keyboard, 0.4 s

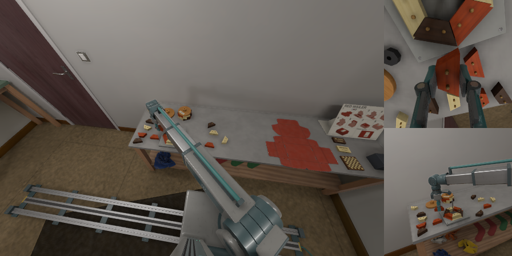R -254 807 615, 0 100 0, -44 1 -90, 32. Base. Camera 899, 0 80 60, 100 0 0

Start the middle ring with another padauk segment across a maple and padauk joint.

> d48 r2 s54 e8 x32
